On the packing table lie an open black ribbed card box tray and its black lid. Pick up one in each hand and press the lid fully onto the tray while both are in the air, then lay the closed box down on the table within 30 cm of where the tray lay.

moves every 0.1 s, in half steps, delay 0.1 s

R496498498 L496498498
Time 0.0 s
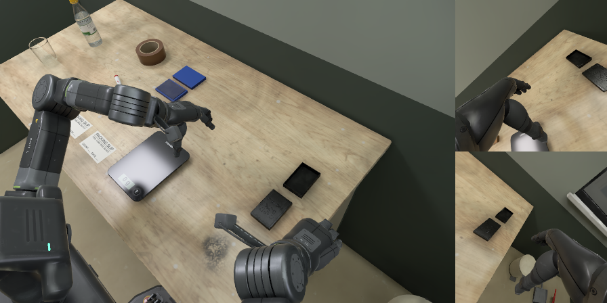C554 R519650298500600500569500572096t515488623i521606624m504606625r487607622l472604602e496606201 L463653372500600500431499428096t515512623i521394624m504394625r487393622l472396602e380628392

hold
Li501500500r500511501l500502501
Li502500500m501500500r500542494l502524507
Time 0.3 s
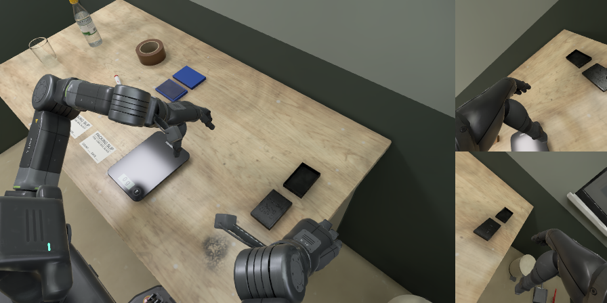C554 R519650297500600500569500572096t515488623i521606624m504606625r487607622l472604602e496606201 L463653372499600499431499428096t515512623i521394624m504394625r487394622l472396602e380628392

Li502500500m502500500r502563467l506554496
Lr503549448l507560468
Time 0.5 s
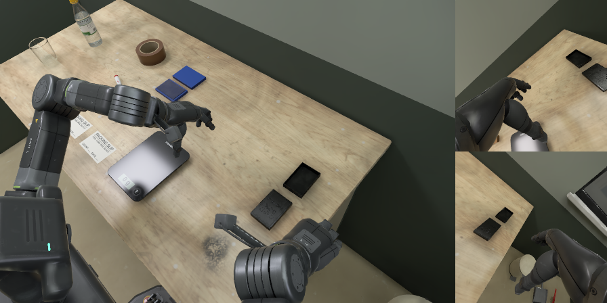C554 R519650297500600500569500572096t515488623i521606624m504606625r487607622l472604602e496606201 L463653372499600499431499428096t515512623i523395624m505394625r487425619l473413608e380628392

Ll504536455
Ll501509466
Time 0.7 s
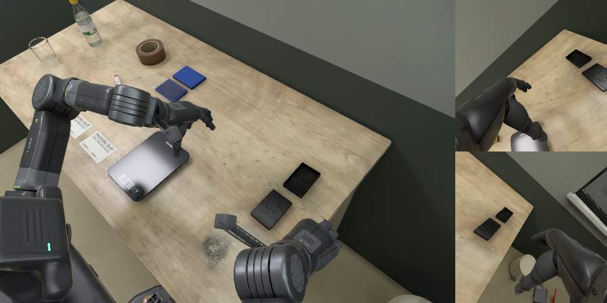C554 R519650297500600500569500572096t515488623i521606624m504606625r487607622l472604602e496606201 L463653372499600499431499428096t515512623i523394624m506394625r490460579l478460585e380628392

Ll500499488
Rt500501500i500499500m500499500r500499500l500499500 Lr500499495l501500495
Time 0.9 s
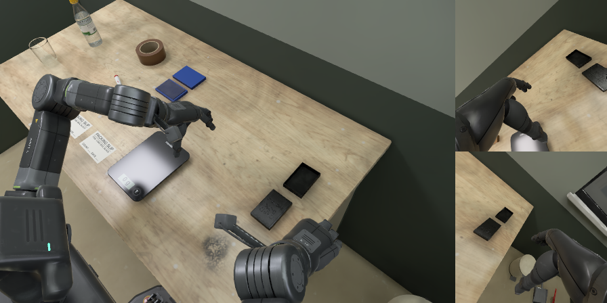C554 R519650297500600500569500572096t515488623i521606624m504606625r487607622l472604602e496606201 L463653372499600500431499428096t515512623i523394624m506394625r490461571l478462564e380628392

Rt502508501i500502499m500487501r500492502l499492504 Ll501499497
Rt502509501i500500499r499487503l497489505 Ll500499497
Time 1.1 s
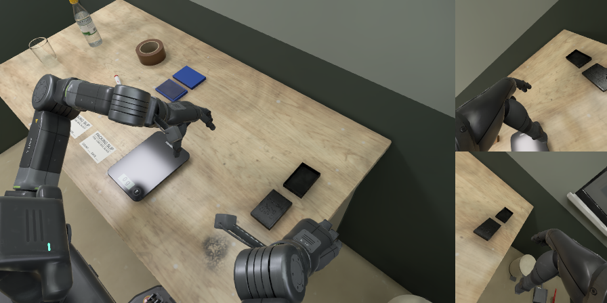C554 R519650297500600500569500572096t515489623i521605624m504605625r487606622l472603603e496606201 L463653372499600499431499428096t515512623i523394624m506394625r490460568l479462562e380628392

Rt502508501i500497501m499489502r496487502l497489505
Ri500494501m499487499r496487501l498488504
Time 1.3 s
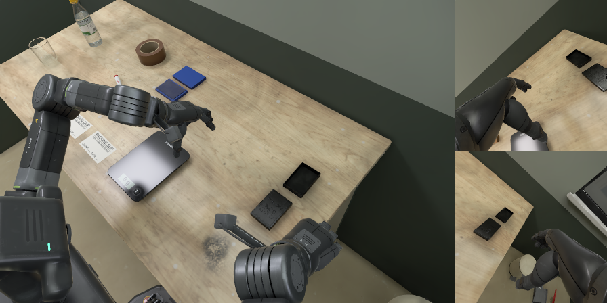C554 R519650297500600500569500572091t516495624i521606624m504596626r487599624l470597606e496606201 L463653372499600499431499428096t515512623i523394624m506394625r490460566l479461560e380628392

Ri500494501m499487499r498487501l498488503
Rm500487499r500487500l499488502
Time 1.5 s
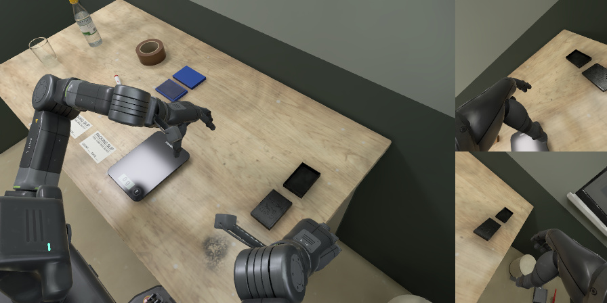C554 R519650297500600500569500572080t517499625i521601625m503586626r484588624l468587609e496606201 L463653372499600499431499428096t515512623i523394624m506394625r490460566l479461560e380628392

Ri500495501m500488498r501487499l499488502
Rm501488497r502488498l500488501
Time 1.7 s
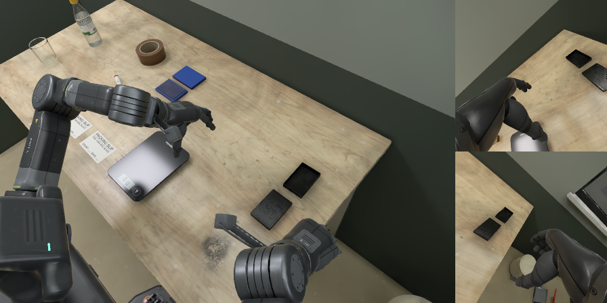C554 R519650297500600500569500572075t517499625i521599625m503579626r484579625l467579611e496606201 L463653372499600499431499428096t515512623i523394624m506394625r490460566l478461560e380628392

Ri500497500m501488496r502488498l502489500
Rm501490497r502488497l503490499
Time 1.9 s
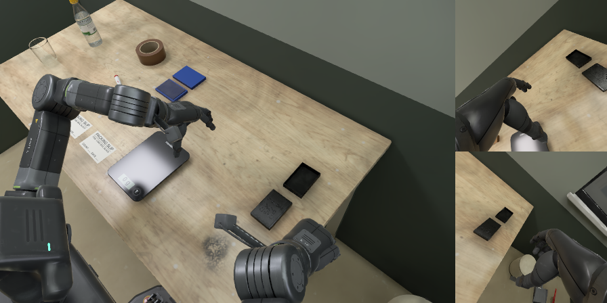C554 R519650297500600500569500572070t517499625i521596626m503572624r485573624l467573612e496606201 L463653372499600499431499428096t515512623i523394624m506394625r490460566l478461560e380628392

Rm500491498r502488496l504490499
Rm500491498r502489496l504490498
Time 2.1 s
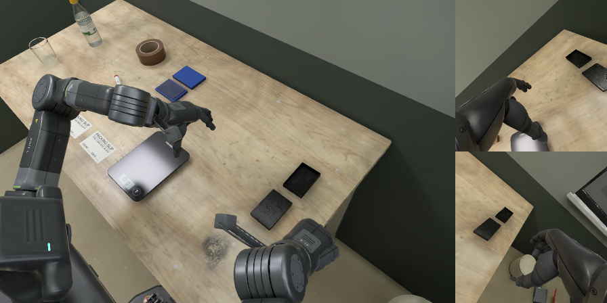C554 R519650297500600500569500572065t517499625i521595625m504564621r486563621l469565611e496606201 L463653372499600499431499428096t515512623i523394624m506394625r490460566l478461560e380628392

Rm500491498r501490496l504490498
Rm501491497r501491496l504491497
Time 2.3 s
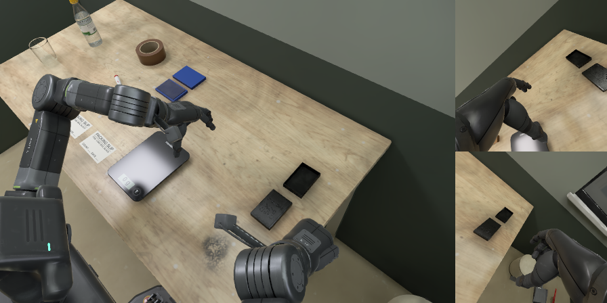C554 R519650297500600500569500572062t517499625i521595625m504558620r488556619l472558610e496606201 L463653372499600499431499428096t515512623i523394624m506394625r490460566l478461560e380628392

Rm501491497r501491497l504491496
R496496500m501492496r501494498
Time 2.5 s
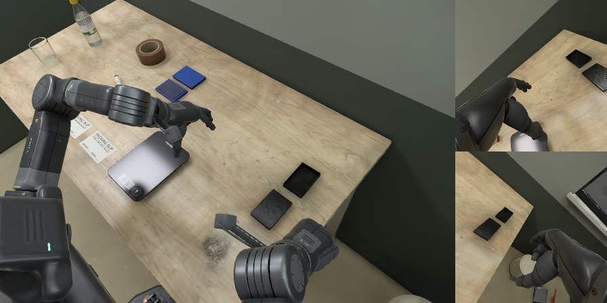C554 R519650297500600500569500572059t517499625i521595625m505552618r488550616l475552608e496606201 L463653372499600499431499428096t515512623i523394624m506394625r490460566l478461560e380628392

R496494500m500492496l502495497
Rl502496497
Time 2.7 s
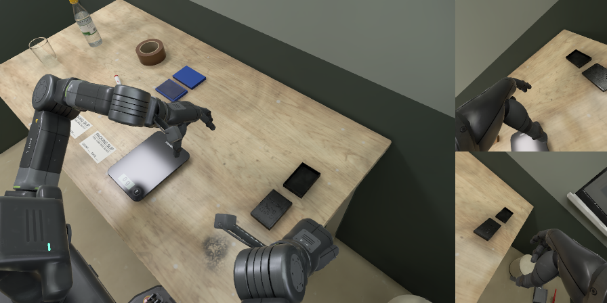C554 R519650297500600500569500572057t517499625i521595625m505546616r489546615l477548605e496606201 L463653372499600499431499428096t515512623i523394624m506394625r490460566l478461560e380628392

R496496498
Rl501498498
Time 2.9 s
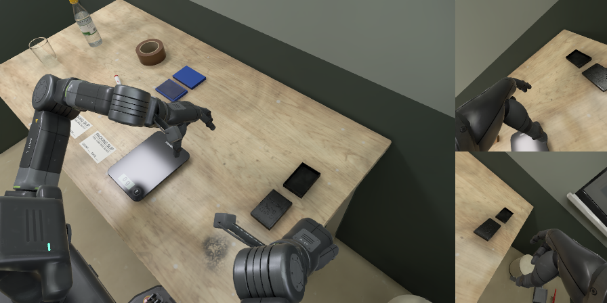C554 R519649297500600500569500572055t517499625i521595625m505543614r489545615l478545603e496606201 L463653372499600499431499428096t515512623i523394624m506394625r490460566l478461560e380628392

Rl501498498
Rl501498498
R499496502501498498500l501498498
R505494509503494493500l500499498
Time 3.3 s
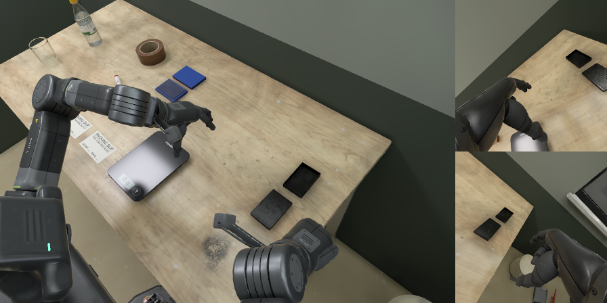C554 R519649297500600500569500572055t517499625i521595625m505543614r489545615l479543601e496606201 L463653372499600499431499428096t515512623i523394624m506394625r490460566l478461560e380628392

R515490516504486487500l500499498
R525484526508480479500l500499498
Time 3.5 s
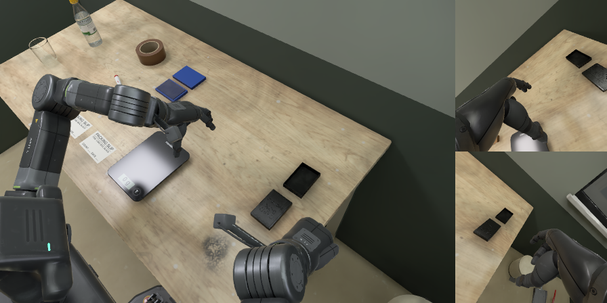C554 R519649298501600501568499573055t517499625i521595625m505543614r489545615l479542600e496606201 L463653372499600499431499428096t515512623i523394624m506394625r490460566l478461560e380628392

R535478534509472471500l501499497e509506504
R540472541513466464500l501499497e509506504
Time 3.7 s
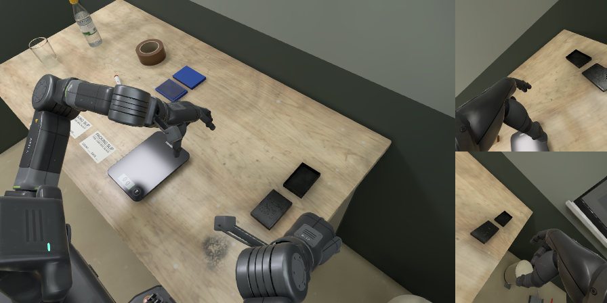C554 R522648300507600503563493577055t517499625i521595625m505543614r489545615l479541598e497607201 L463653372499600499431499428096t515512623i523394624m506394625r490460566l478461560e380628392

R546464547513460455500l501499497e513508504
R549458550513456446500l500498498e517512506
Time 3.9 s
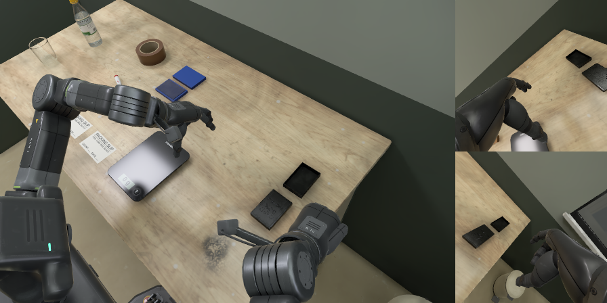C554 R525646304515599507556486582055t517499625i521595625m505543614r489545615l480540597e498607202 L463653372499600499431499428096t515512623i523394624m506394625r490460566l478461560e380628392

R553450552513452435500e519516507
R554446555511450426500e521518508
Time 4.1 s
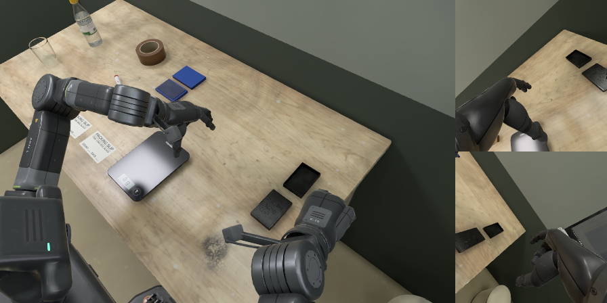C554 R531643309529595514541475588055t517499625i521595625m505543614r489545615l480540595e499608202 L463653372500600500431499428096t515512623i523394624m506394625r490460566l478461560e380627392

R549438555511448417500e523520507
R541434553508446409500
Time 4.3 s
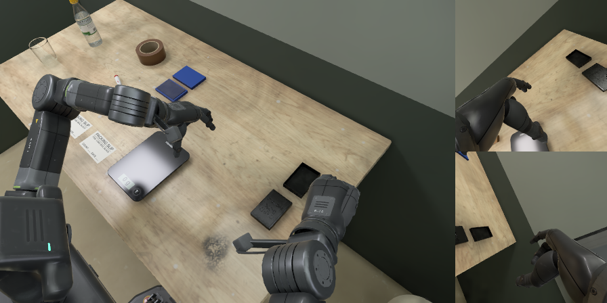C554 R537638314546586523519465592055t517499625i521595625m505543614r489545615l480538594e501610203 L463653372499600499431499428096t515512623i523394624m506394625r490460566l478461560e380628392

R532430549508446400500
R523432544507448393500
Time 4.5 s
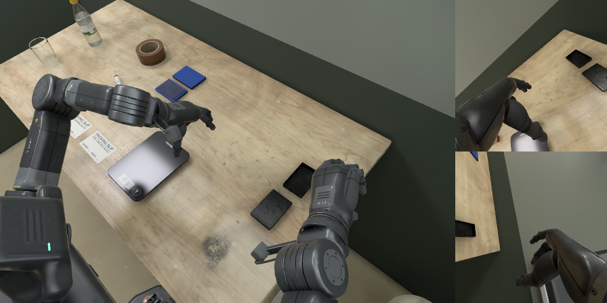C554 R542631320563569535492460591055t517499625i521595625m505543614r489545615l480538594e503612204 L463653372500600500431499428096t515512623i523394624m506394625r490460566l478461560e380627392

R509438537509450389500 L497498501
R494446531507452384500
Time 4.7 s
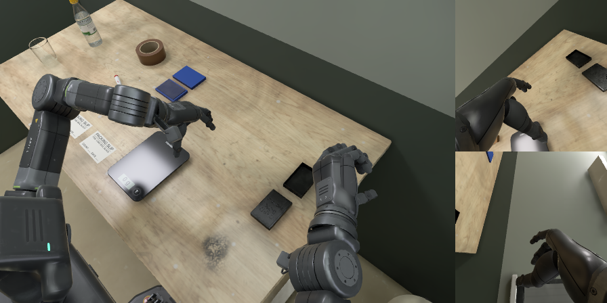C554 R547622327576537553456469585055t517499625i521595625m505543614r489545615l480538594e505613205 L463653372499600500431499428096t515512623i523394624m506394625r490460566l478461560e380628392

R479460521508454382500e527536504
R464474514510454383500e523530507
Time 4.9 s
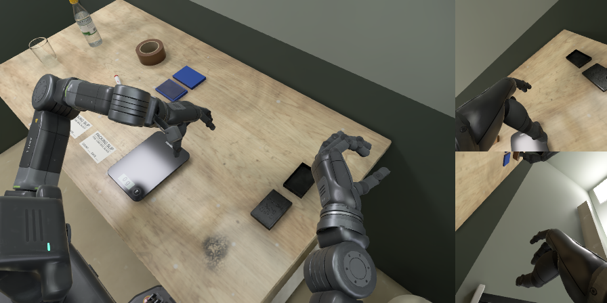C554 R547615331575506566435489575055t517499625i521595625m505543614r489545615l480538594e507616206 L463653372499600500431499428096t515512623i523394624m506394625r490460566l478461560e380628392

R454490504512454384500
R444506495512456388500
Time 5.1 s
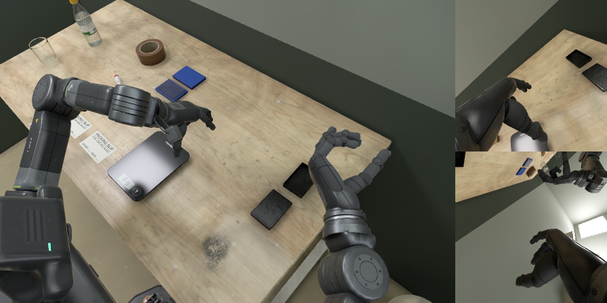C554 R543612333560476576425515564055t517499625i521595625m505543614r489545615l480538594e510619206 L463653372499600499431499428096t515512623i523394624m506394625r490460566l478461560e380628392

R441526485511456394500
R440540478513454400500e514520507
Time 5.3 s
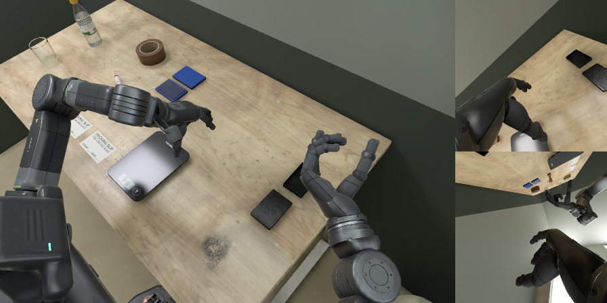C554 R539611333542459581425535556055t517499625i521595625m505543614r489545615l480538594e512622206 L463653372500600500431499428096t515512623i523394624m506394625r490460566l478461560e380628392

R442552468513454409500
R445560462513454418500
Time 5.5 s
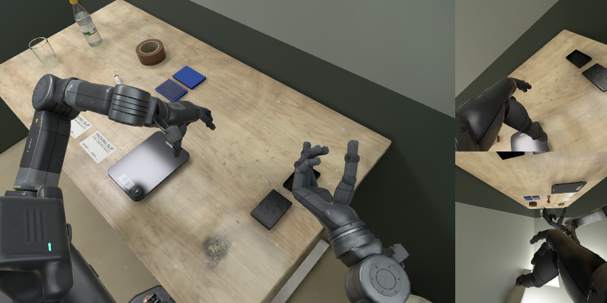C554 R530615331504445583437563546055t517499625i521595625m505543614r489545615l480538594e513625206 L463653372500600500431499428096t515512623i523394624m506394625r490460566l478461560e380628392

R450564456512456428500
R456566452511456436500
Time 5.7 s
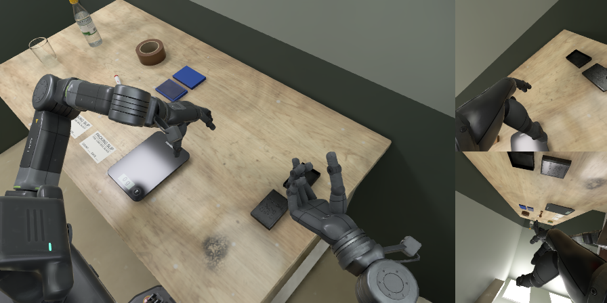C554 R524621327476444579451578540055t517499625i521595625m505543614r489545615l480538594e514627207 L463653372499600499431499428096t515512623i523394624m506394625r490460566l478461560e380628392

R463564451510458447500
R471558455508464455500
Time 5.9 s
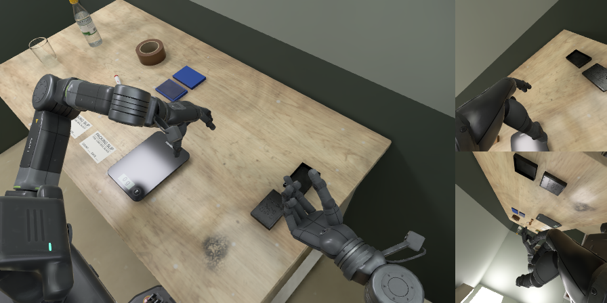C554 R520626323458447574461584538055t517499625i521595625m505543614r489545615l480538594e515629207 L463653372499600499431499428096t515512623i523394624m506394625r490460566l478461560e380628392

R478548458506468465500
R482538463504474473500
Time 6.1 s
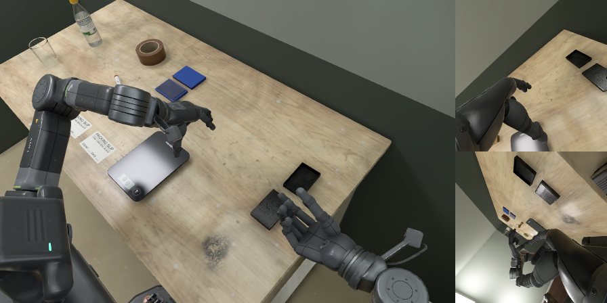C554 R516635317436455563473589536055t517499625i521595625m505543614r489545615l480538594e516630207 L463653372499600500431499428096t515512623i523394624m506394625r490460566l478461560e380628392

R487528472505480480500
R489518481503486488500
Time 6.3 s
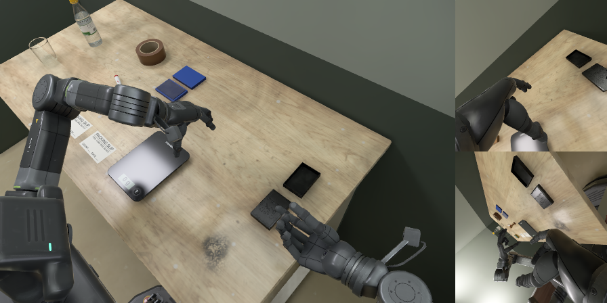C554 R514639312426461556478591535055t517499625i521595625m505543614r489545615l480538594e516631207 L463653372499600500431499428096t515512623i523394624m506394625r490460566l478461560e380628392

R493506492501494494500
hold
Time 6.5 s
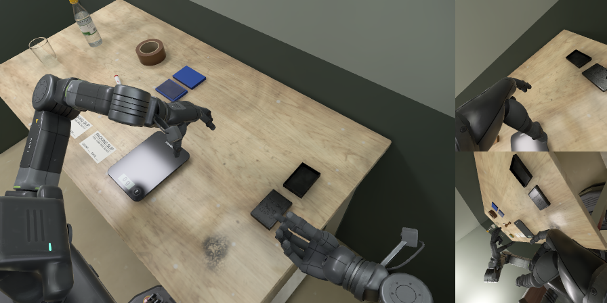C554 R513642310422464551481592535055t517499625i521595625m505543614r489545615l480538594e517632207 L463653372499600500431499428096t515512623i523394624m506394625r490460566l478461560e380628392

hold
hold
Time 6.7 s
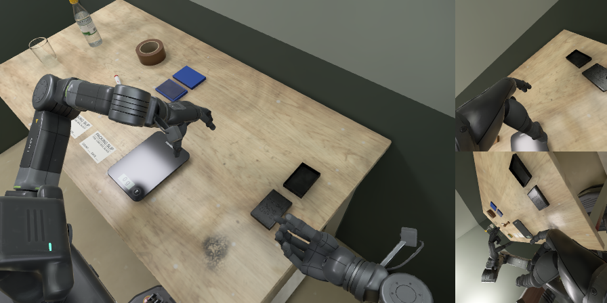C554 R513642310421465551481592535055t517499625i521595625m505543614r489545615l480538594e517632207 L463653372499600500431499428096t515512623i523394624m506394625r490460566l478461560e380628392

R491498505499502506500t500499500 L522506495503516499500t500497501i500506501m500503500
R487498509500504513500 L549514490506532501500t500495501i500508501m500505500
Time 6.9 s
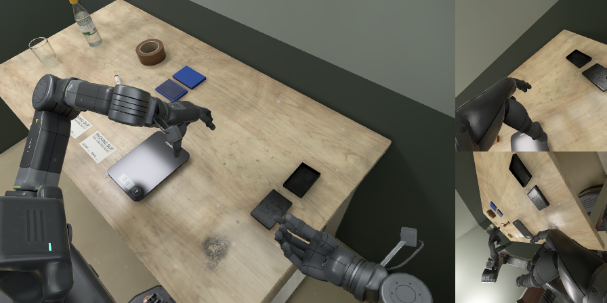C554 R513642310421465551481592535055t517499625i521595625m505543614r489545615l480538594e517632207 L463653372499600500431499428096t515512623i523394624m506394625r490460566l478461560e380628392

R483500512499506515500 L566520487509542500500m500505500
R483500512499506515500t500499500 L568520488507542499500t500495501m500505500
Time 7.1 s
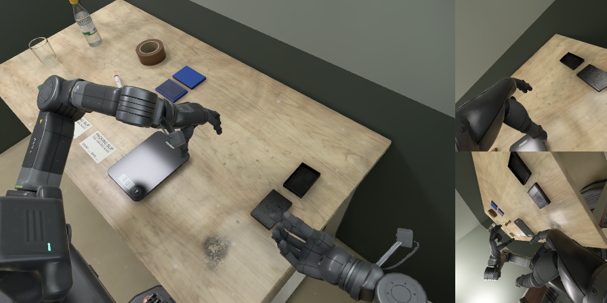C554 R512642311424461552477591535056t517498625i521595625m505543614r489545615l480538594e517632207 L469655371499600502422501438094t515508624i523402625m506398625r490460566l478461560e382629392

R481500513499506515500 L564518486507542499500t500495501i500502500m500502500
R481498513501506516500 L562518486507542499500t500491502i500503501m500503501r500500497l500500498
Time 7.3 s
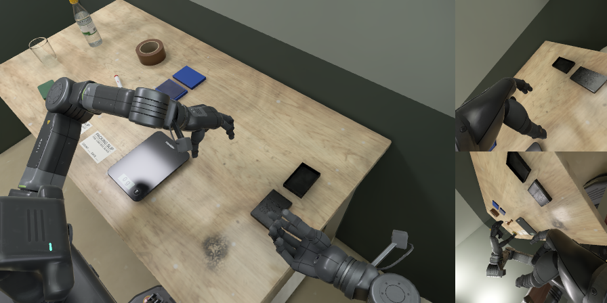C554 R510642312427457554473590535056t517498625i521595625m505543614r489545615l480538594e517633206 L476657370500600504414502450089t515506624i523403625m506400625r490460566l478461560e387631392

R481498511499506515500t500499500 L562520487507542499500t500499500i501500500m500501500r499500500l501500500
R481498511499506515500 L563522488508542497500i501498500r500500501e539520492
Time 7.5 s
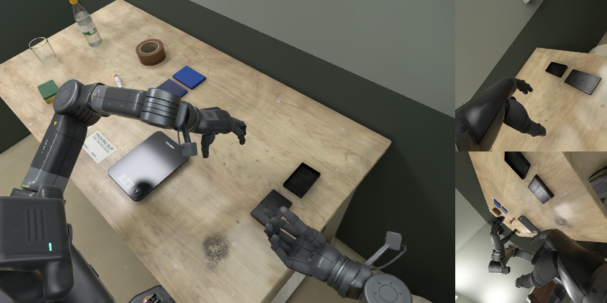C554 R509642314431453555469588536057t517497625i521595625m505543614r489545615l480538594e517634206 L483659369500600507407503463083t515501626i523404626m506402626r490460564l478461559e391633392

R481498513499506515500 L565522489508542497500l500500501
R481498511499506515500 L563522488508542497500i500499500
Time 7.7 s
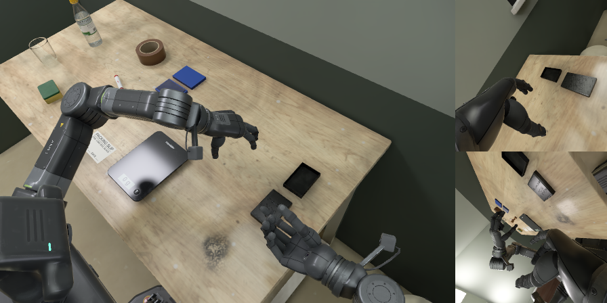C554 R508642315434451556466587536057t517497625i521595625m505543614r489545615l480538594e517635205 L488661368501600509404503473085t515503625i524403626m506402625r490460565l479461559e395635391

R488500507499504511500 L563524488507542499500
L563524488507542499500
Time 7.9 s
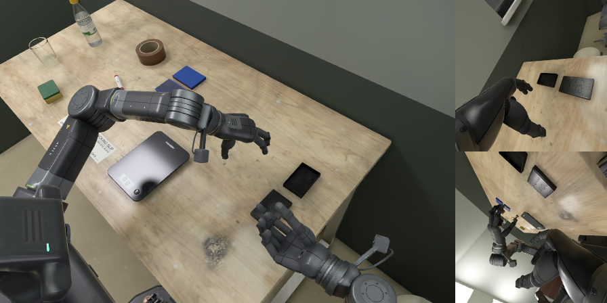C554 R506641316438447558462585537057t517496625i521595625m505543614r489545615l480538594e517635205 L494663367503599511401504487087t515504625i524402626m506402625r490460566l479461560e399637390

L562524487507542499500
L561526489507542499500
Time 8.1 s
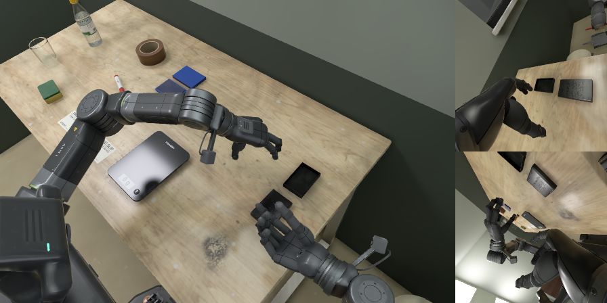C554 R506642316439446558461584537057t517496625i521595625m505543614r489545615l480538594e517635205 L503666366505599513400504505087t515504625i524402626m506402625r490460566l478461560e404640388

L559526488507542499500
L559528488509542500500
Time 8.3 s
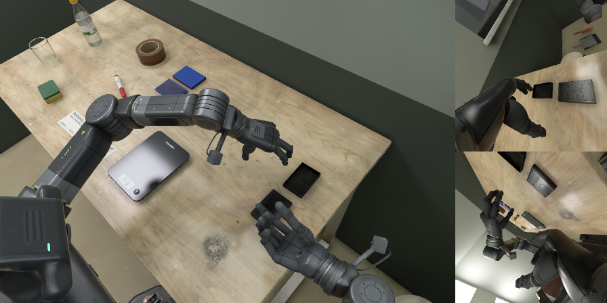C554 R506642316439446558461584537057t517496625i521595625m505543614r489545615l480538594e517635205 L509669365507599515402504520087t515504625i524402626m506402625r490460566l478461560e409643386

L559530488510542498500
L558532490508542497500
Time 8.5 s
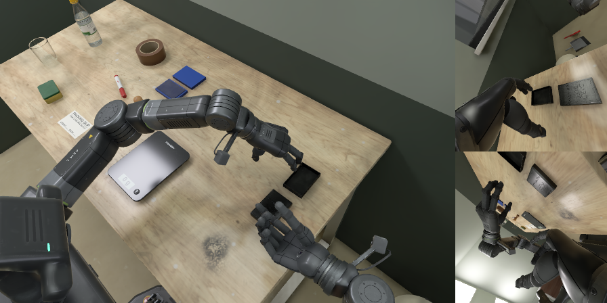C554 R506642316439446558461584537057t517496625i521595625m505543614r489545615l480538594e517635205 L513671364508598516405503530087t515504625i524402626m506402625r490460566l478461560e414645383

L555536491507542499500
L551540491507542499500
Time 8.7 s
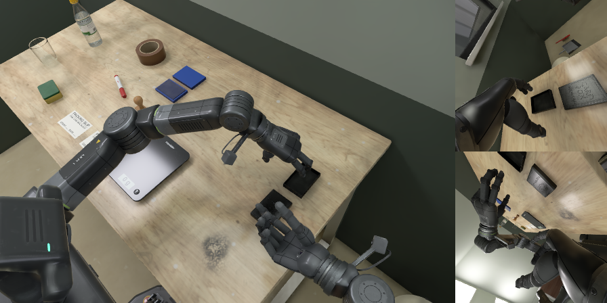C554 R506642316439446558461584537057t517496625i521595625m505543614r489545615l480538594e517635205 L521675363512598517412502547087t515504625i524402626m506402625r490460566l478461560e420648379

L543548490507538499500e550512451
L532552493507530499500e537506460
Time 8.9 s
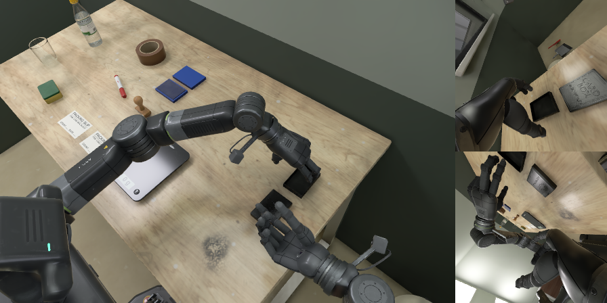C554 R506642316439446558461584537057t517496625i521595625m505543614r489545615l480538594e517635205 L527680362514597517419501559087t515504625i524402626m506402625r490460566l478461560e426651374

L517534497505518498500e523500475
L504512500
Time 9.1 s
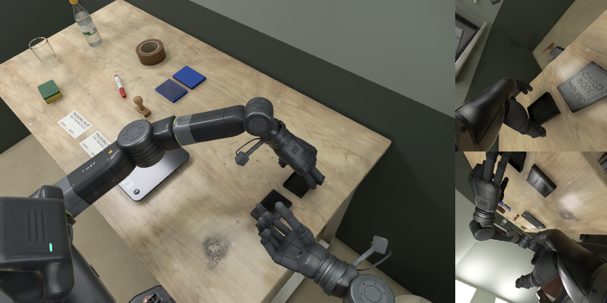C554 R506642316439446558461584537057t517496625i521595625m505543614r489545615l480538594e517636205 L530685361516597518425500566087t515504625i524402626m506402625r490460566l478461560e429651370

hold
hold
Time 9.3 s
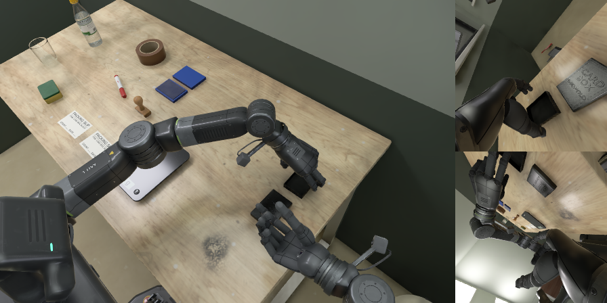C554 R506642316439446558461584537057t517496625i521595625m505543614r489545615l480538594e517636205 L530686361516597518426500567087t515504625i524402626m506402625r490460566l478461560e430651369

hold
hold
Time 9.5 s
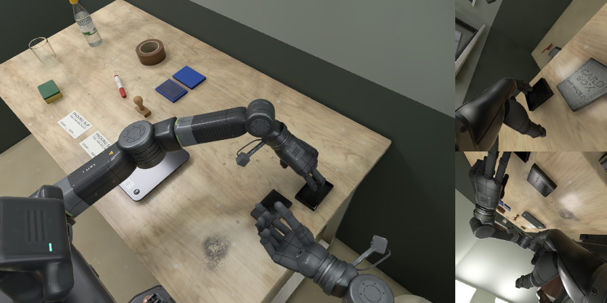C554 R506642316439446558461584537057t517496625i521595625m505543614r489545615l480538594e517636205 L530686361517597518426500567087t515504625i524402626m506402625r490460566l478461560e430651369

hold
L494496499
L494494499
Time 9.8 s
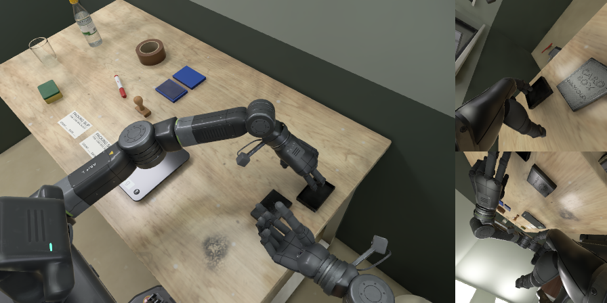C554 R506642316439446558461584537057t517496625i521595625m505543614r489545615l480538594e517636205 L530686361517597518426500567087t515504625i524402626m506402625r490460566l478461560e430651369

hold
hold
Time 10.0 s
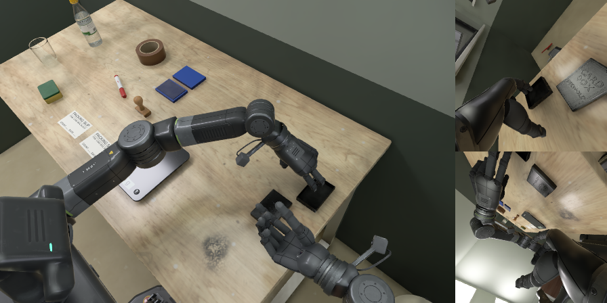C554 R506642316439446558461584537057t517496625i521595625m505543614r489545615l480538594e517636205 L530686361517597518426500567087t515504625i524402626m506402625r490460566l478461560e430651369

hold
L518502471e524490469
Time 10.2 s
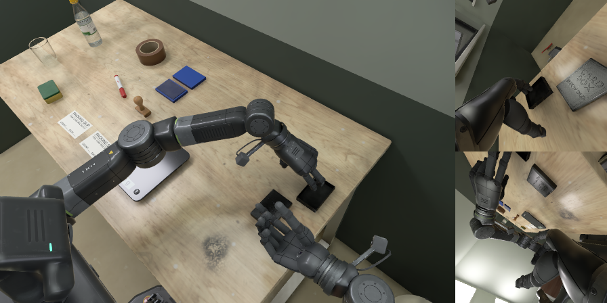C554 R506642316439446558461584537057t517496625i521595625m505543614r489545615l480538594e517636205 L530686361517597518426500567087t515504625i524402626m506402625r490460566l478461560e430651369

L538508445500502500500e542490440
L542528436e545504435
